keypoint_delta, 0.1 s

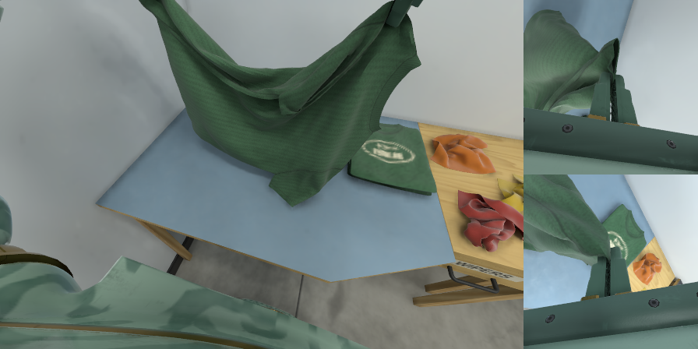R 216 89 387, 21 81 54, 56 -56 61, 3. L -233 86 553, 11 80 58, 19 -59 78, 4. Base. Head 17 53. Camera 1381, 0 80 60, 100 0 0

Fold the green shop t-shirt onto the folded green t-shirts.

R509484519510482522501484516 L489488516495482520497480530 E500499
